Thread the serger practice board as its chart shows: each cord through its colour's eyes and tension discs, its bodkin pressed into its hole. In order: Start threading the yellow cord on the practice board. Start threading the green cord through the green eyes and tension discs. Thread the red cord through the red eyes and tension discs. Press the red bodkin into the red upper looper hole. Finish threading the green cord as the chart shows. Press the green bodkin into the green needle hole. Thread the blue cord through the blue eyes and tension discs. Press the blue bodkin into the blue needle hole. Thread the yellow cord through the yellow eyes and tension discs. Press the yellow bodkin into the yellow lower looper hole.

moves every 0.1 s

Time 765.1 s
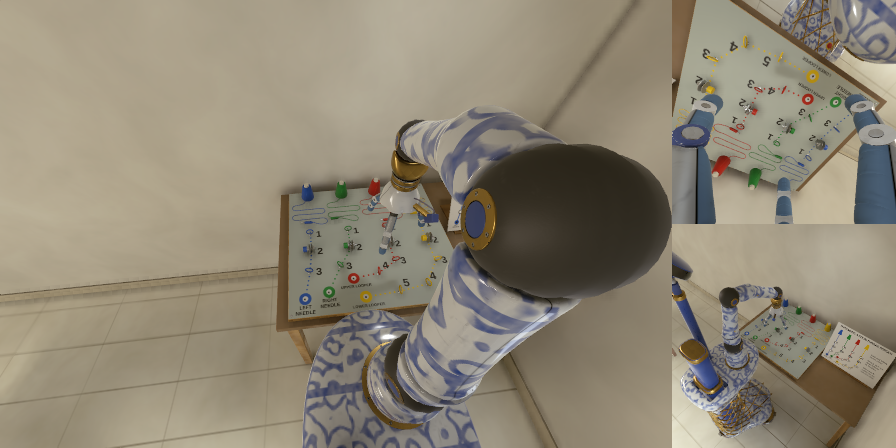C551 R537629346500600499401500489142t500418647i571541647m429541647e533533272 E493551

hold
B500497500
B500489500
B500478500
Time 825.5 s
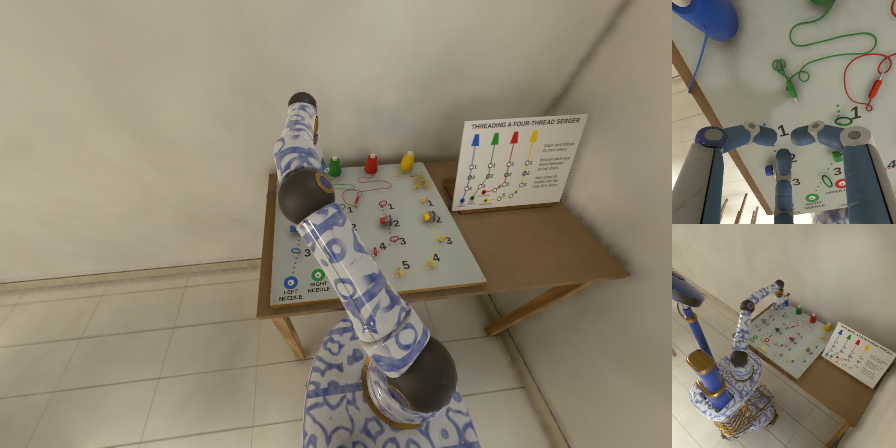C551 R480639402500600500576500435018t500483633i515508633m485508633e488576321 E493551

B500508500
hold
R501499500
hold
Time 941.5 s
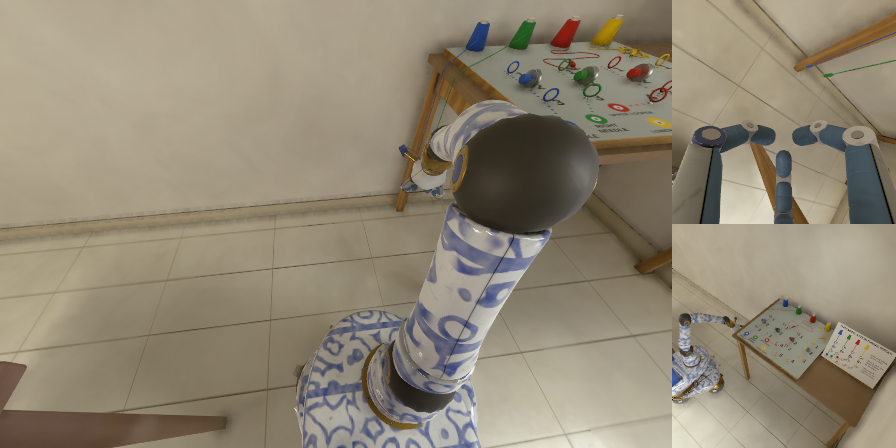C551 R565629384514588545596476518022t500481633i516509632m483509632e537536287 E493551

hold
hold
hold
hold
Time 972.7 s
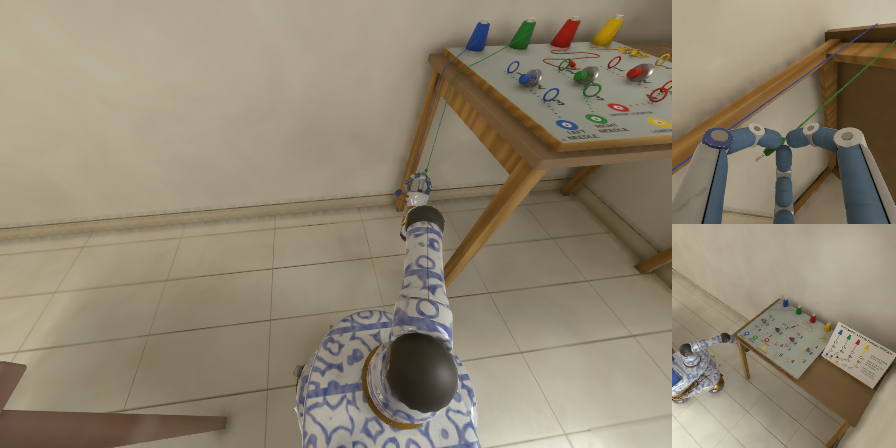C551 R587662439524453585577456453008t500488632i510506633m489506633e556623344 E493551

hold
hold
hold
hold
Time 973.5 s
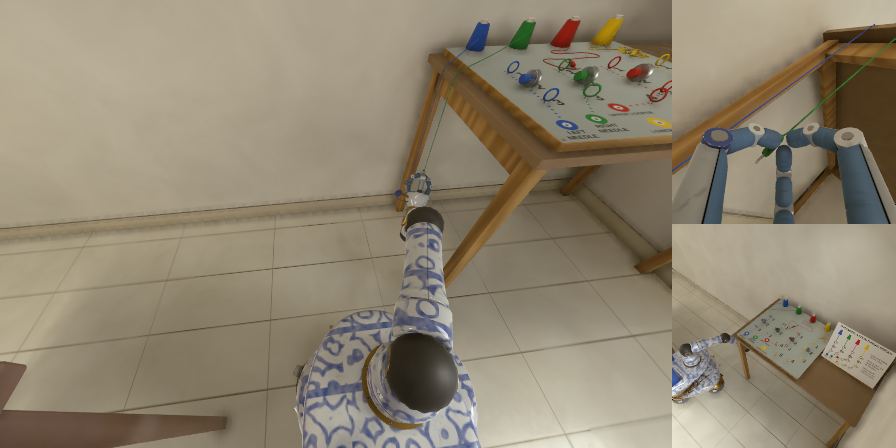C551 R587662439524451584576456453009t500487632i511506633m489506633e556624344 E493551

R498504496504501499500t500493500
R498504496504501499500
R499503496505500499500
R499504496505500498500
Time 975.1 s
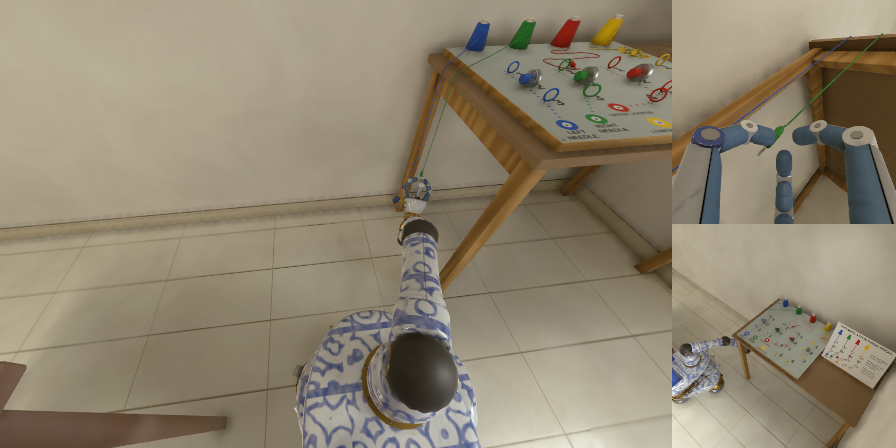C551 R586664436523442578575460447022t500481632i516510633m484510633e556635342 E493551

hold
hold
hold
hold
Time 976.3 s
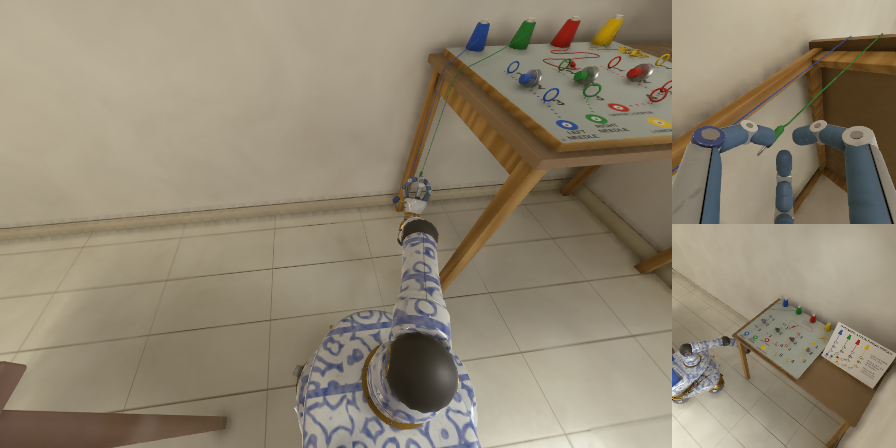C551 R586664436523442578575460447022t500481632i516510633m484510633e556635342 E493551

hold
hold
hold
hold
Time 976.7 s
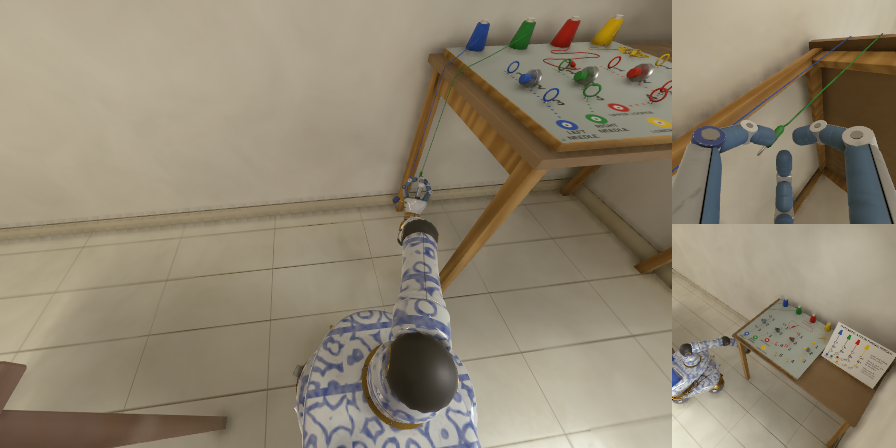C551 R586664436523442578575460447022t500481632i516510633m484510633e556635342 E493551

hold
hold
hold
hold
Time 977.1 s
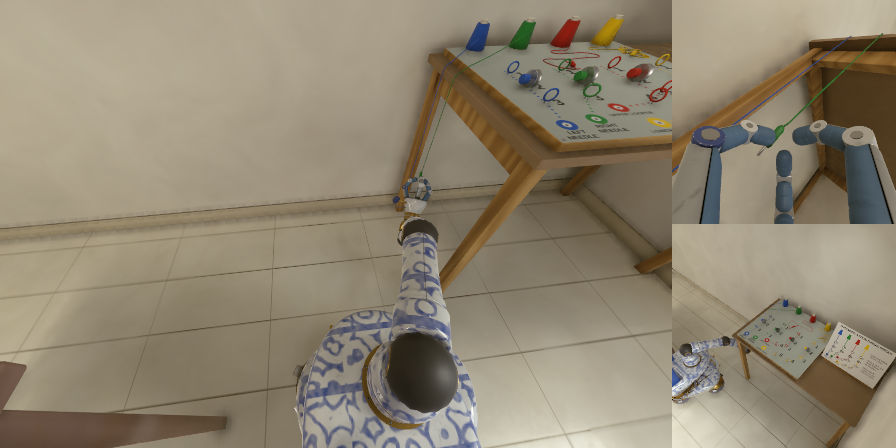C551 R586664436523442578575460447022t500481632i516510633m484510633e556635342 E493551

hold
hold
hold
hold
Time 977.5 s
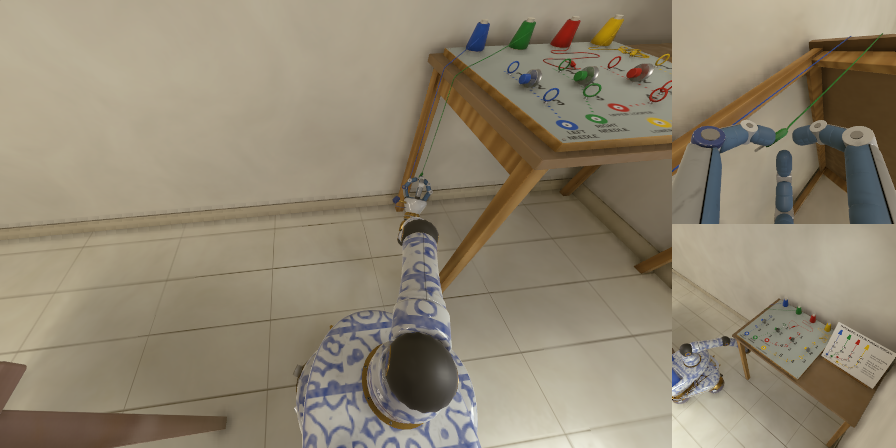C551 R586664436523442578575460447022t500481632i516510633m484510633e556635342 E493551

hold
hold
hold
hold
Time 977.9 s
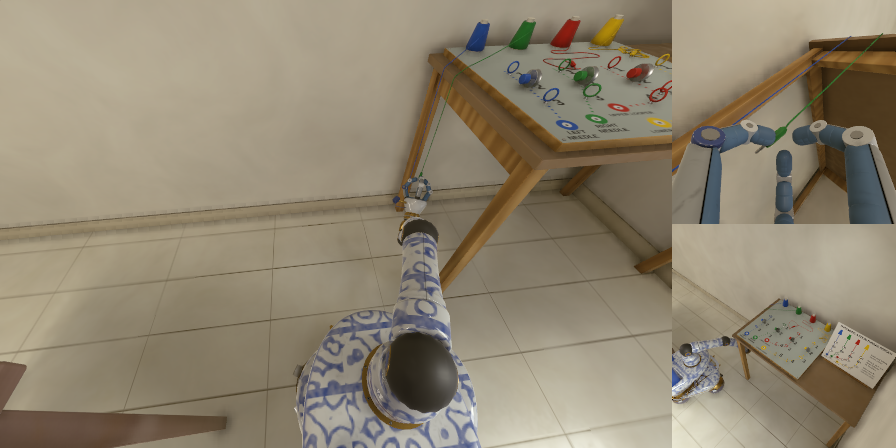C551 R586664436523442578575460447022t500481632i516510633m484510633e556635342 E493551

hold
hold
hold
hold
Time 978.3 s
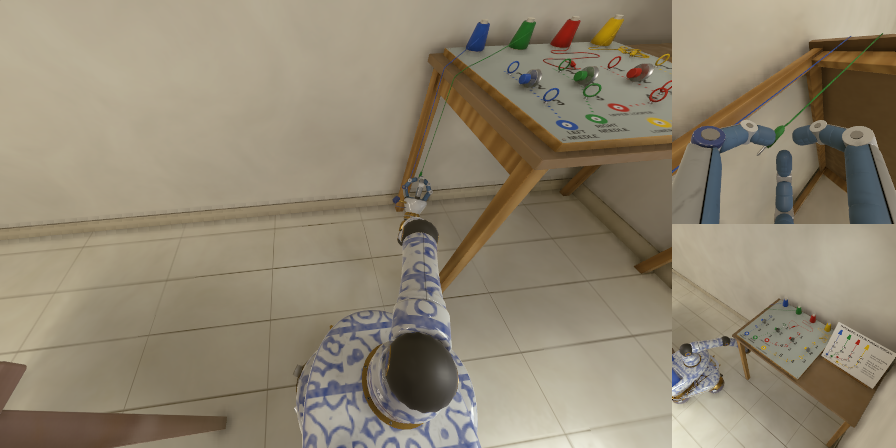C551 R586664436523442578575460447022t500481632i516510633m484510633e556635342 E493551

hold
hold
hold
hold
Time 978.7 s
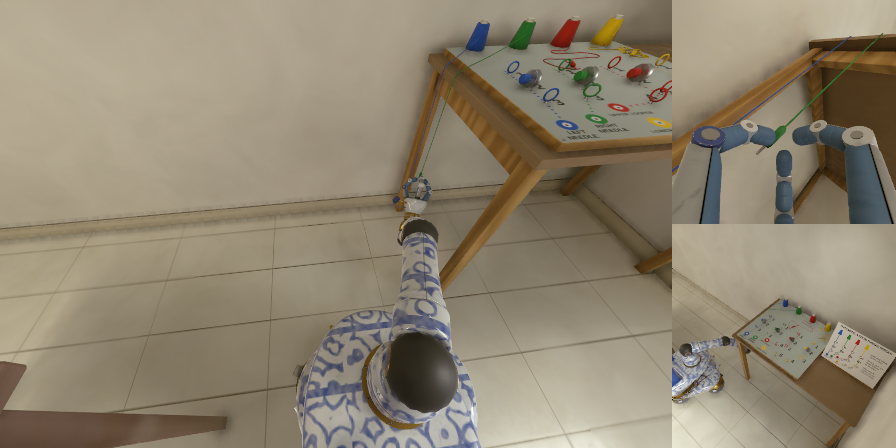C551 R586664436523442578575460447022t500481632i516510633m484510633e556635342 E493551

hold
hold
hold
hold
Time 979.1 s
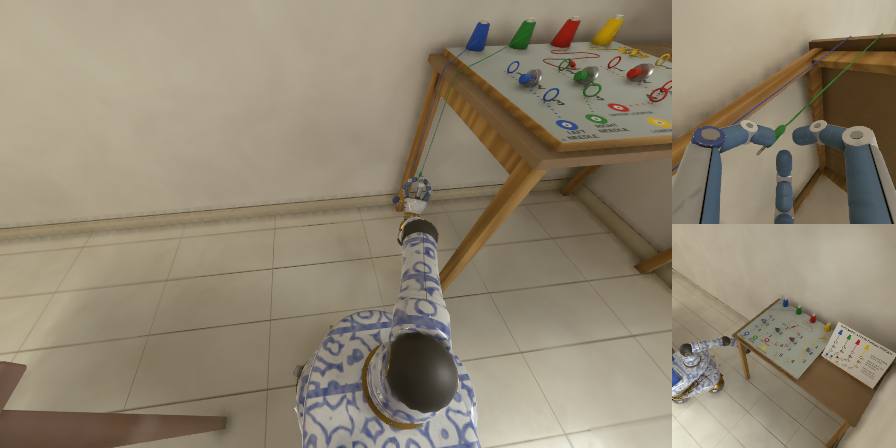C551 R586664436523442578575460447022t500481632i516510633m484510633e556635342 E493551

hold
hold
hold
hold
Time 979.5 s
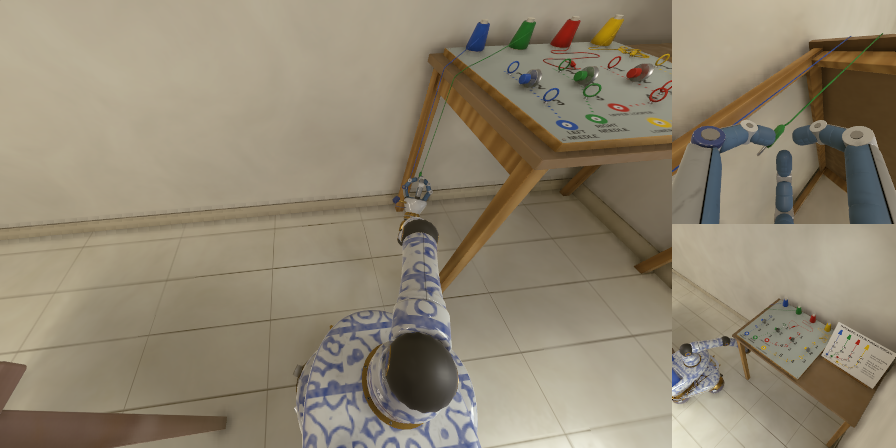C551 R586664436523442578575460447022t500481632i516510633m484510633e556635342 E493551

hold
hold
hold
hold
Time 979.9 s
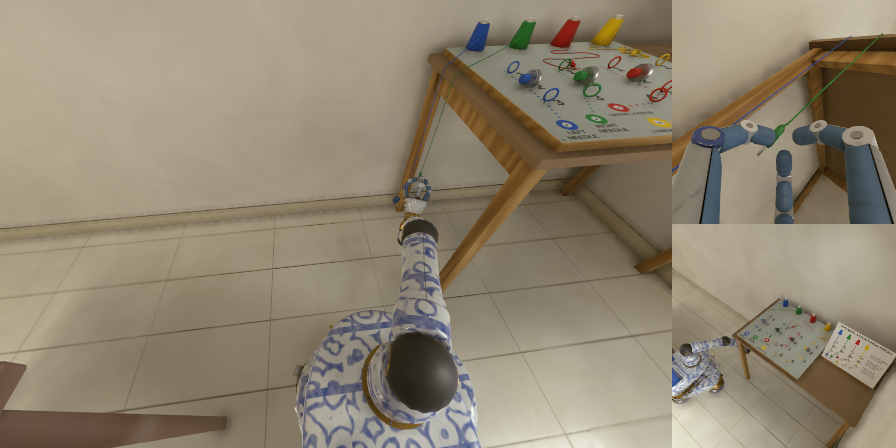C551 R586664436523442578575460447022t500481632i516510633m484510633e556635342 E493551

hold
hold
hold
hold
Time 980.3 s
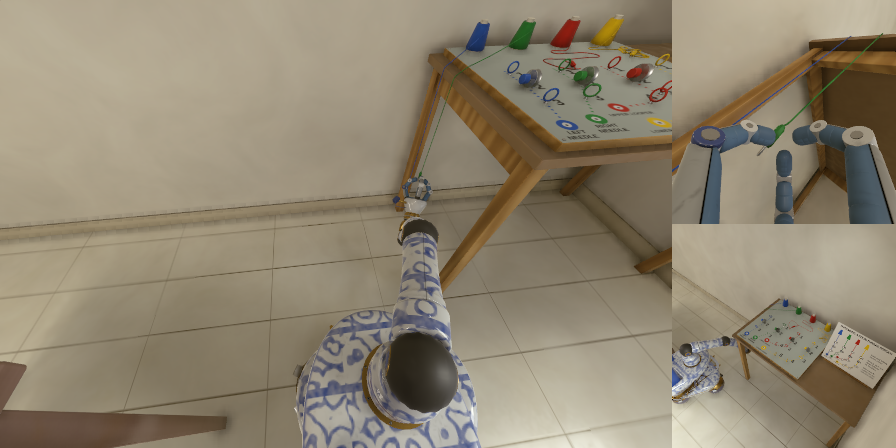C551 R586664436523442578575460447022t500481632i516510633m484510633e556635342 E493551

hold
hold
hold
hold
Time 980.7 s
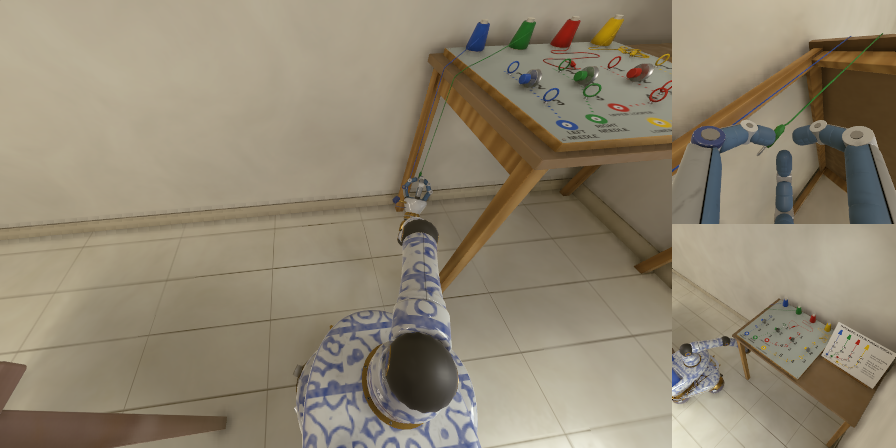C551 R586664436523442578575460447022t500481632i516510633m484510633e556635342 E493551

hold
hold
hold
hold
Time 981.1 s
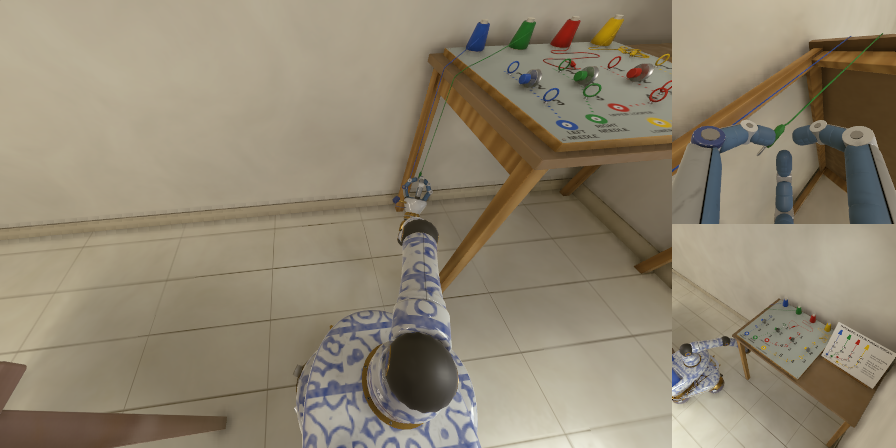C551 R586664436523442578575460447022t500481632i516510633m484510633e556635342 E493551

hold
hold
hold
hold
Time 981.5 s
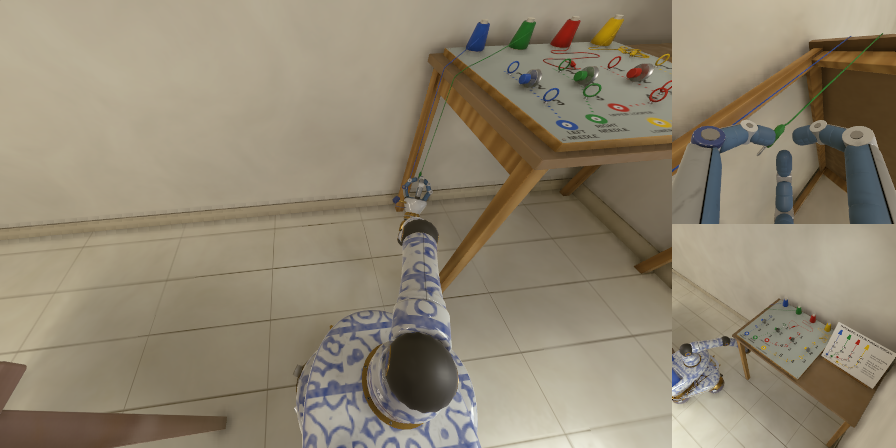C551 R586664436523442578575460447022t500481632i516510633m484510633e556635342 E493551

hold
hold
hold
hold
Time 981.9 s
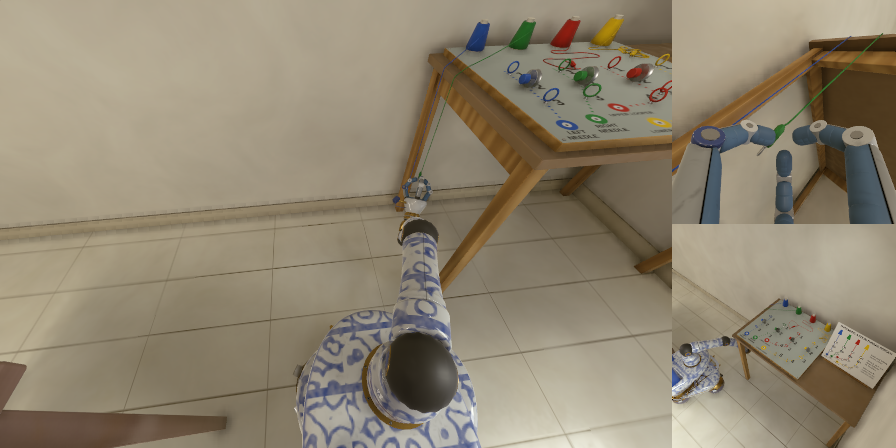C551 R586664436523442578575460447022t500481632i516510633m484510633e556635342 E493551

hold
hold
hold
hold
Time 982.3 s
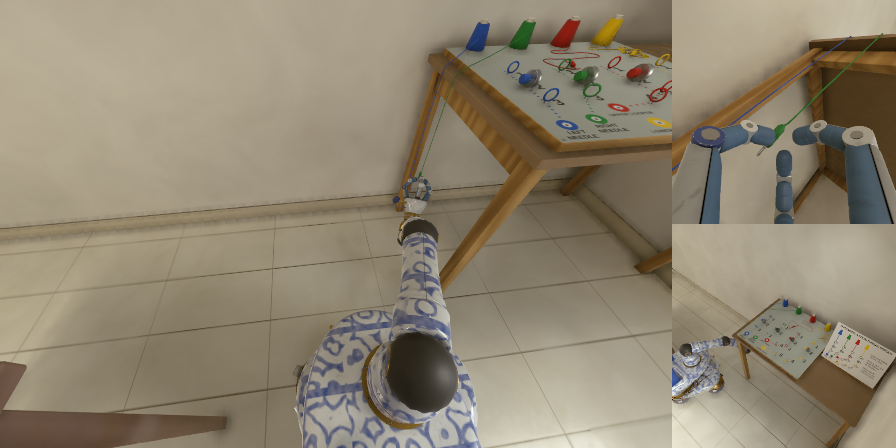C551 R586664436523442578575460447022t500481632i516510633m484510633e556635342 E493551

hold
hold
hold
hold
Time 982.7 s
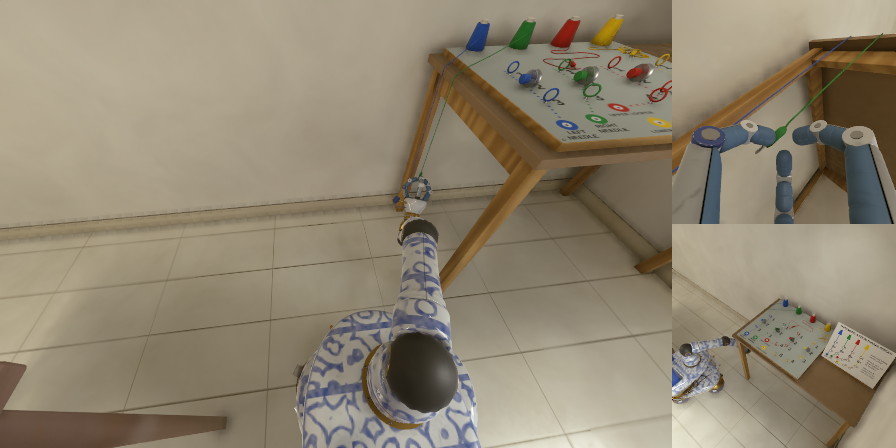C551 R586664436523442578575460447022t500481632i516510633m484510633e556635342 E493551

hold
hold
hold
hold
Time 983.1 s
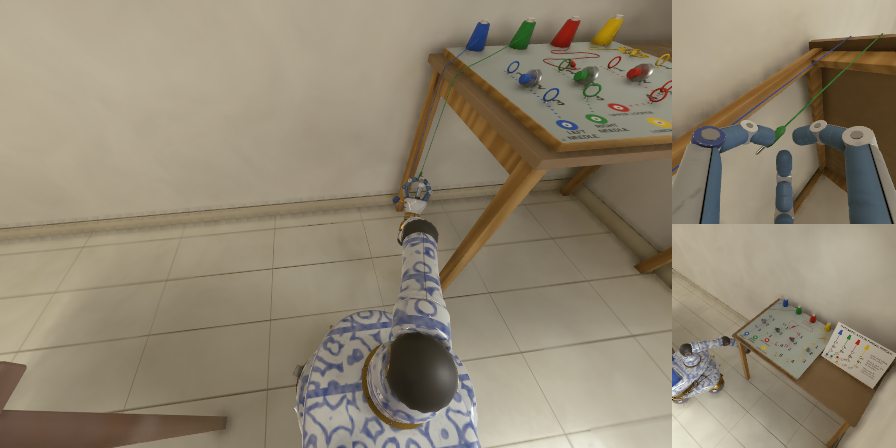C551 R586664436523442578575460447022t500481632i516510633m484510633e556635342 E493551

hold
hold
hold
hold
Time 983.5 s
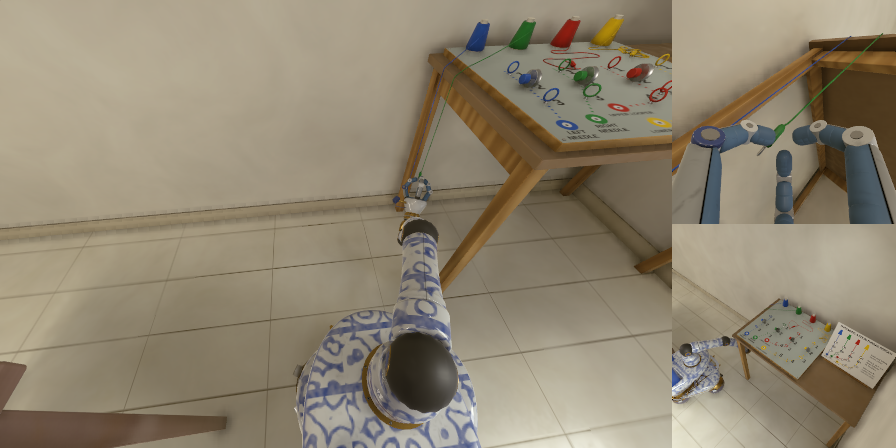C551 R586664436523442578575460447022t500481632i516510633m484510633e556635342 E493551

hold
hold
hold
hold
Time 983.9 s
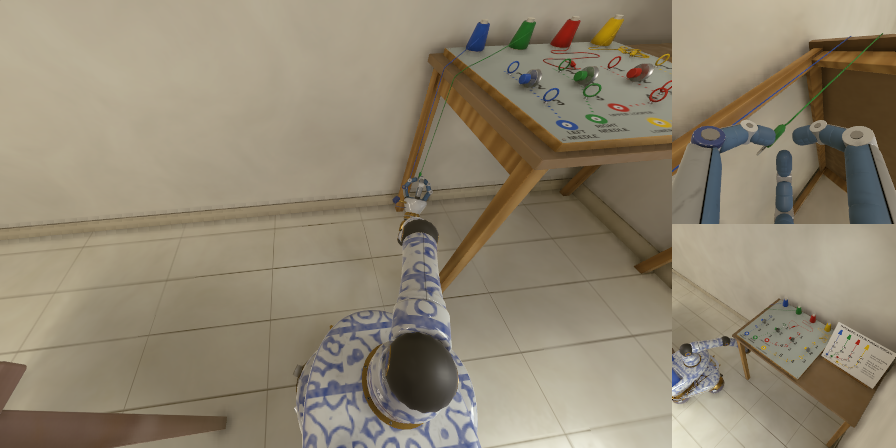C551 R586664436523442578575460447022t500481632i516510633m484510633e556635342 E493551

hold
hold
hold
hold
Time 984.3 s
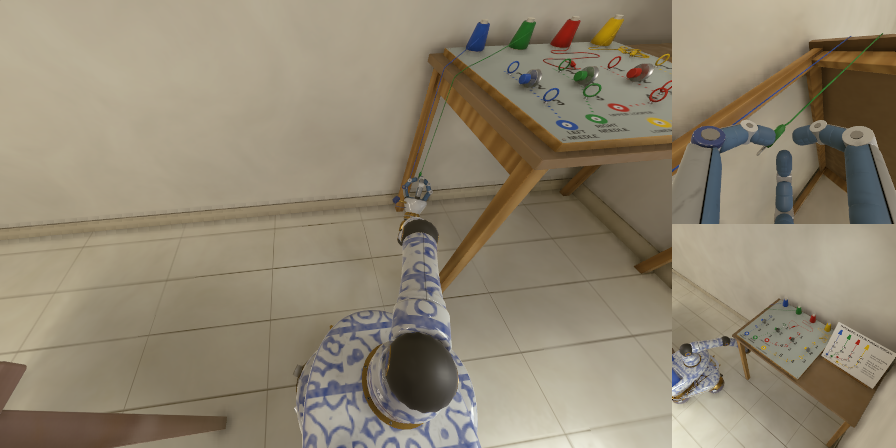C551 R586664436523442578575460447022t500481632i516510633m484510633e556635342 E493551

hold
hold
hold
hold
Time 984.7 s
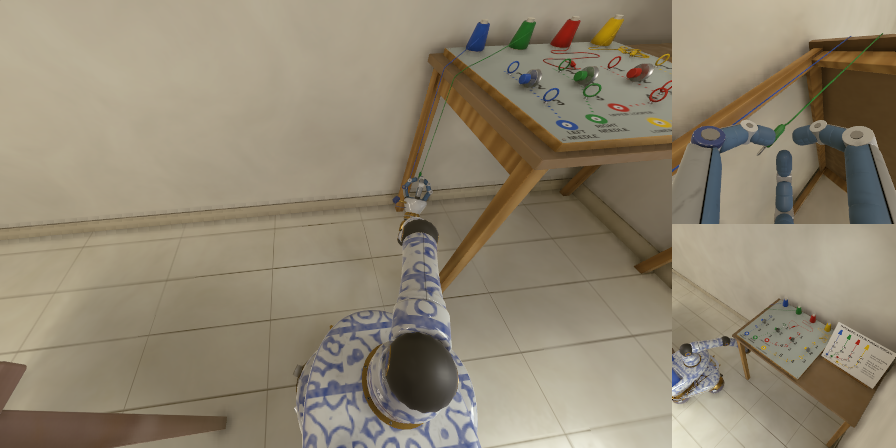C551 R586664436523442578575460447022t500481632i516510633m484510633e556635342 E493551

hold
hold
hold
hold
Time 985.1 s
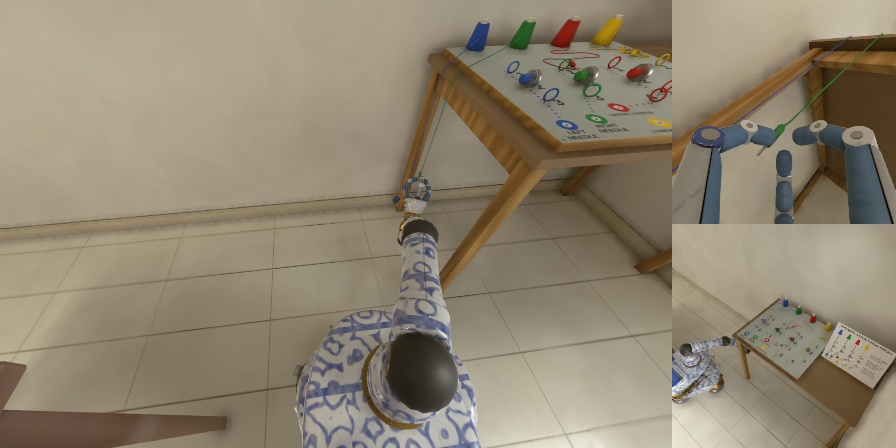C551 R586664436523442578575460447022t500481632i516510633m484510633e556635342 E493551

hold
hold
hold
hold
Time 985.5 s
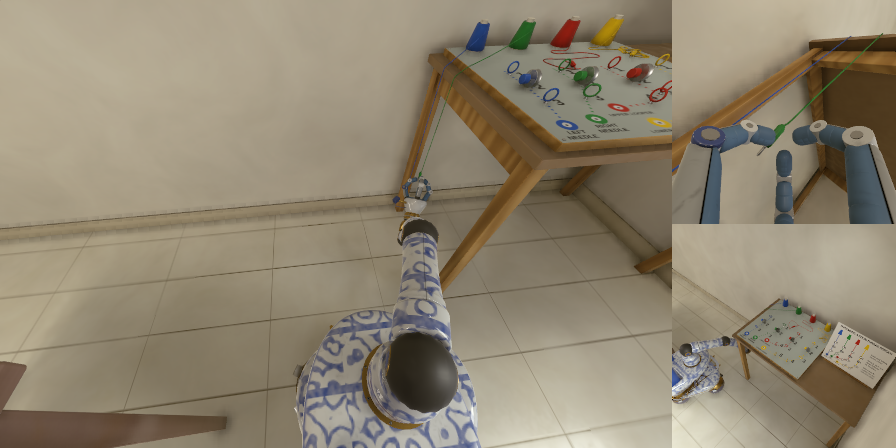C551 R586664436523442578575460447022t500481632i516510633m484510633e556635342 E493551

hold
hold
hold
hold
